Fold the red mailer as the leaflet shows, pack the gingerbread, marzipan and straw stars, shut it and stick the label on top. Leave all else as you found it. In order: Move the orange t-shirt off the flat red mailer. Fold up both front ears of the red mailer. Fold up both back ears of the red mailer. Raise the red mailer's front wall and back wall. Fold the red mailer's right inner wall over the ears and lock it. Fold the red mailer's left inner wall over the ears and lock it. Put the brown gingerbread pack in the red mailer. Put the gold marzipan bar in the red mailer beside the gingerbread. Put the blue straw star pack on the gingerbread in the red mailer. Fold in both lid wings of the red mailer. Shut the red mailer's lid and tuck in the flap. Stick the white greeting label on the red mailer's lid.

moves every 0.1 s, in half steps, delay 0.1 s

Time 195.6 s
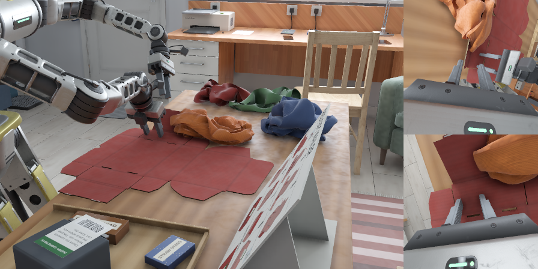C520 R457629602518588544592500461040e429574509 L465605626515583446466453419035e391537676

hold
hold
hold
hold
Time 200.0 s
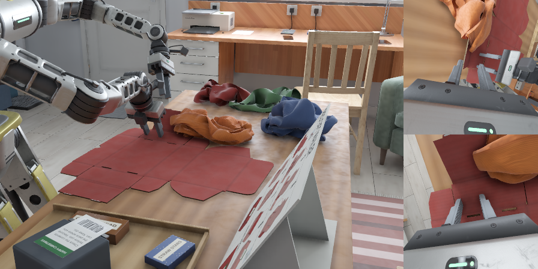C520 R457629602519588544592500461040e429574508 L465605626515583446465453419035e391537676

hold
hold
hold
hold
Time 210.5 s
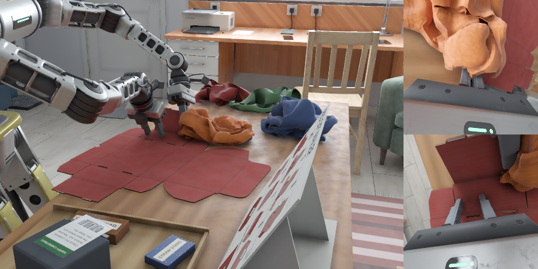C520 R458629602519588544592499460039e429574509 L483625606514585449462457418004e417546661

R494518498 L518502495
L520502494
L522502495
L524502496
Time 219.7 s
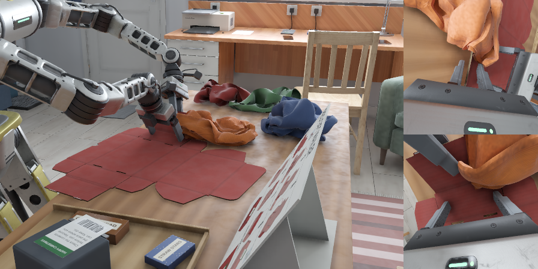C520 R468628598526587541584500446100e429574507 L475620613513578439459448425030e408547668

R500516500 L484480528480480475500
R500520500 L483492518483482475500
R500520500 L490498508489488483500
hold
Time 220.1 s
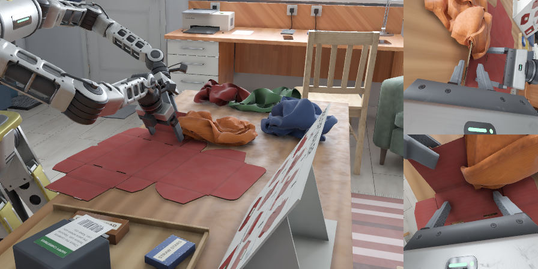C520 R468629598527587541584500446100e429574507 L471616618535565432459445427030e394546675

R500520500
hold
hold
hold
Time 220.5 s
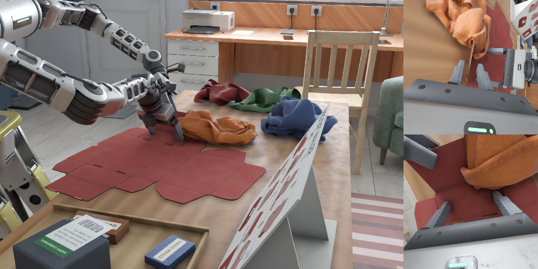C520 R468629598527587541584500446100e429574507 L471616618536564432459445427030e392546675

hold
hold
hold
hold
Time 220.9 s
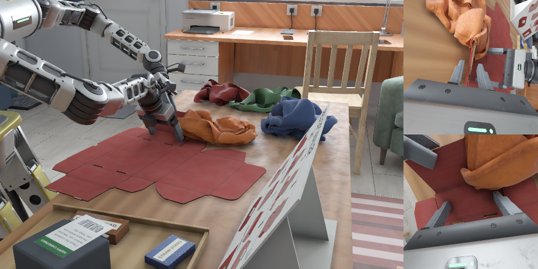C520 R468629598527587541584500446100e429574507 L471616618536564432459445427030e392546675

hold
hold
L501502503
hold
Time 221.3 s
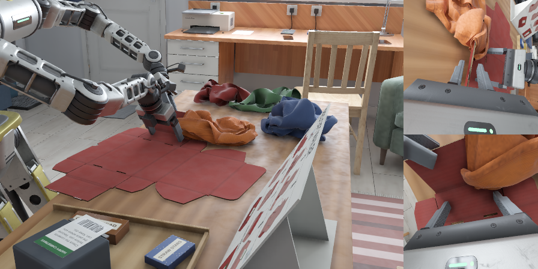C520 R468629598527587541584500446100e429574507 L471616618536564432459445427030e392546675

hold
hold
L502502501
hold
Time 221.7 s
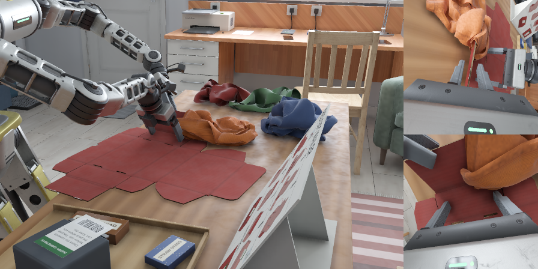C520 R468629598527587541584500446100e429574507 L471616618536564432459445427030e392546675

hold
hold
hold
hold
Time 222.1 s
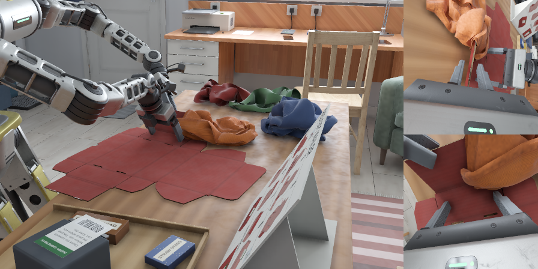C520 R468629598526587541584500446100e429574507 L471616618536564432459445427030e392546675

hold
hold
hold
hold
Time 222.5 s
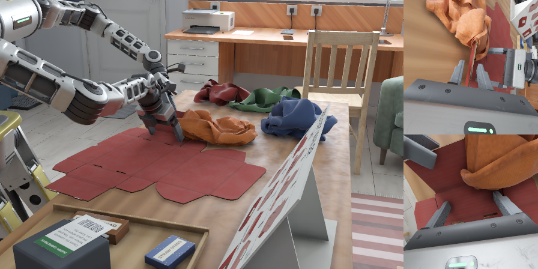C520 R468629598526587541584500446100e429574507 L471616618536564432459445427030e392546675

hold
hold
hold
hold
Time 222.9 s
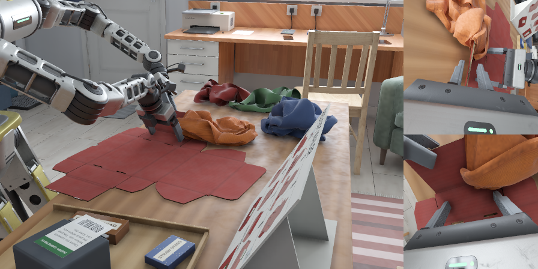C520 R468629598526587541584500446100e429574507 L471616618536564432459445427030e392546675

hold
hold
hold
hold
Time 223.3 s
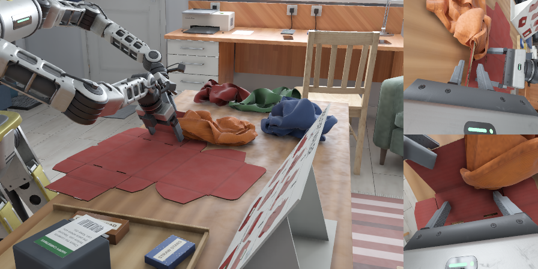C520 R468629598527587541584500446100e429574507 L471616618536564432459445427030e392546675

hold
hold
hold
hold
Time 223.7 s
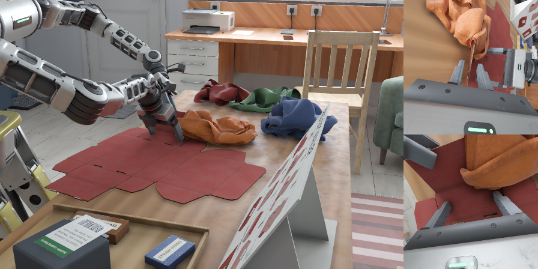C520 R468629598526587541584500446100e429574507 L471616618536564432459445427030e392546675

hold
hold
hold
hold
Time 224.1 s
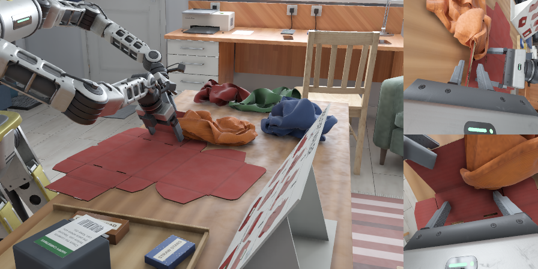C520 R468629598526587541584500446100e429574507 L471616618536564432459445427030e392546675

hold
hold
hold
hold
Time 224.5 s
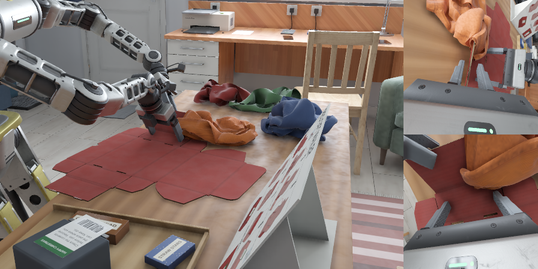C520 R468629598526587541584500446100e429574507 L471616618536564432459445427030e392546675

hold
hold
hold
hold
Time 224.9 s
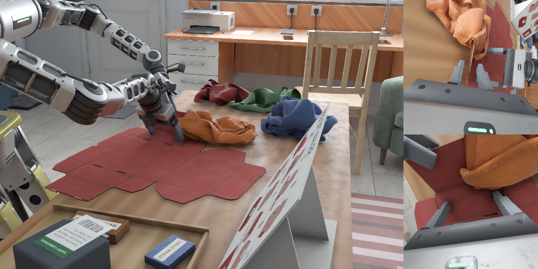C520 R468629598526587541584500446100e429574507 L471616618536564432459445427030e392546675

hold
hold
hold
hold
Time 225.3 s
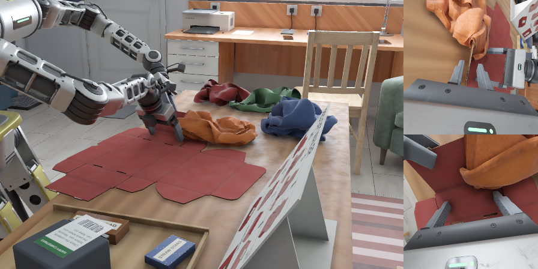C520 R468629598526587541584500446100e429574507 L471616618536564432459445427030e392546675

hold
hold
R500522500 L499506497508508510496
R500526500 L499510494517516521494e539490488
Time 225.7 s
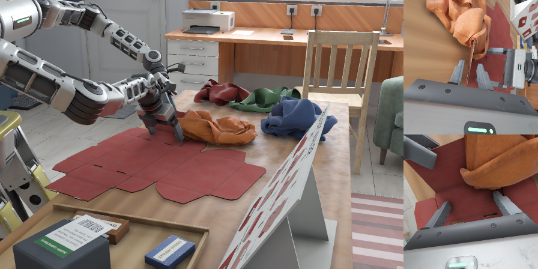C520 R468629598527587541584500446100e429574507 L471616618535565432460445427030e392546675

L498512492521520526500
L497514491524520525500
L494516491525518524500
L497516491525518524494
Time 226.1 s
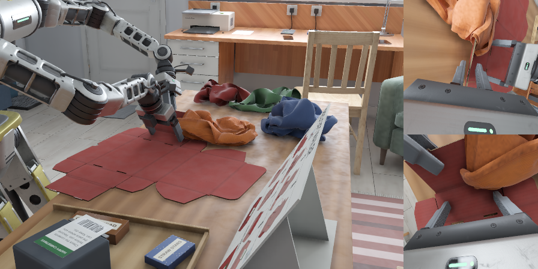C520 R468629598527587542584500446100e429574507 L470619616513580441458450424024e401544672

L495518489525516521500
L495522489524514518495
L493524488525512516500
L494526487523512515494
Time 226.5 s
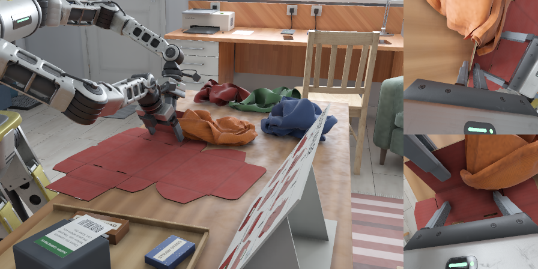C520 R468629598527587542584500446100e429574507 L469622614495590456456458420013e411544666

L496526488520510513500
L496530488517508511500
L498522492510504507500e522500481
L499512497e510496492
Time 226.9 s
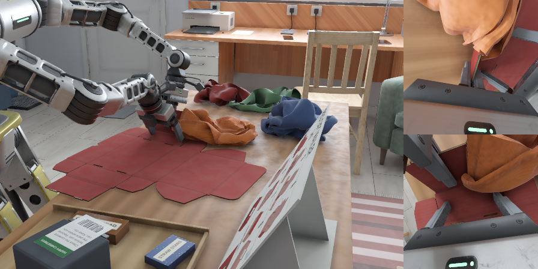C520 R468629598527587542584500446100e429574508 L467627611484594470454466418004e419544660

L501510498
L502516494
hold
hold
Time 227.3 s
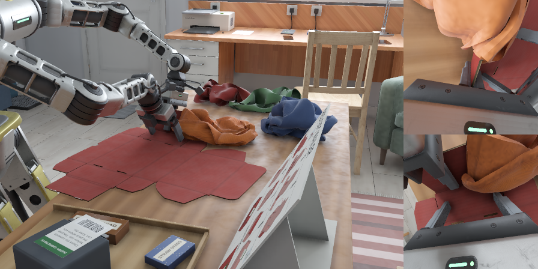C520 R468629598527587542584500446100e429574507 L467629610483594470454466418004e421544658

L502502501
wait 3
L506502499
L509502497
L511502495
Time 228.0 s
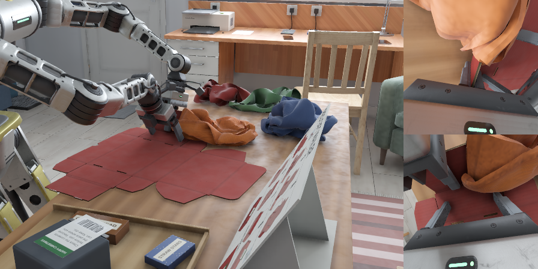C520 R468629598527587542584500446100e429574507 L468629610484594470454466418004e421545658

L511502495
L513502494
L513502494
L512502496
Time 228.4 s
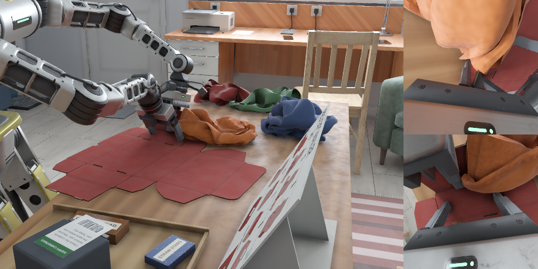C520 R468629598527587542584500446100e429574507 L470629609484594470454466418004e422545656

L511502495
L511502495
L512502496
L513502494
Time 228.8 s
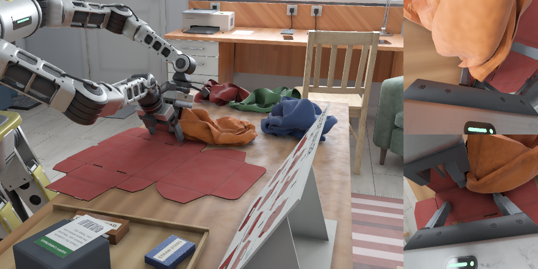C520 R468629598527587542584500446100e429574507 L472629608484594470454466418004e424546655

L513502494
L512502493
L511502495
L512502496
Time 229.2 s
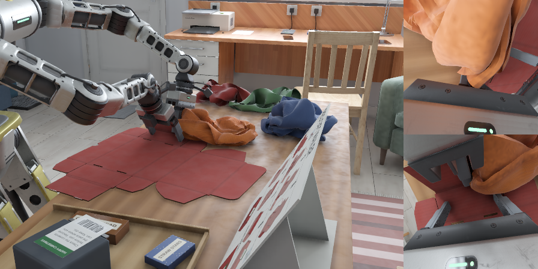C520 R468629598527587542584500446100e429574507 L474629606484594470454466418004e426546653

L513502494
L513502494
L513502494
L511502495
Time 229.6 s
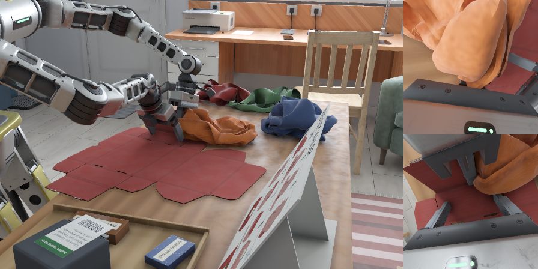C520 R468629598527587542584500446100e429574507 L477629605484594470454466418004e427547651

L513502494
L513502494
L514502493
L518502490
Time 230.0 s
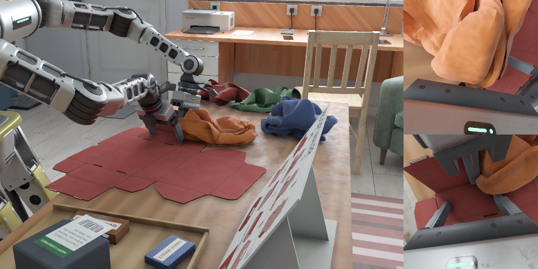C520 R468629598527587542584500446100e429574507 L478629605483594470455466418004e428547649

L521502490
L521502490
L521502490
L521500490
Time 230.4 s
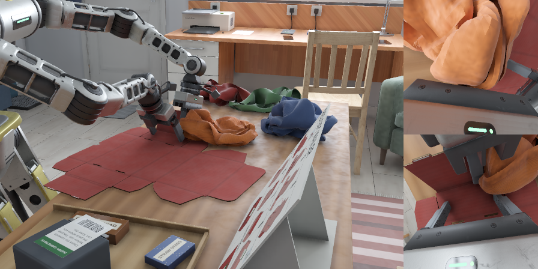C520 R468629598528587541583500445099e429574508 L480629604482594471454466418004e430548647

L524500489
L524500489
L521500490
hold
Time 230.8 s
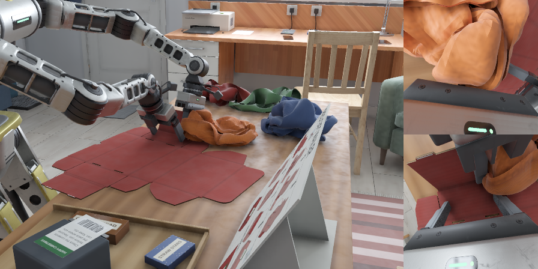C520 R469629598528587542583500445099e429574507 L481630602482594471454465418005e431549644

L515500495
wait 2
R490528501 L514500497501502496500
R490532501 L511500498501506496500
R490536501 L510500499502508494500
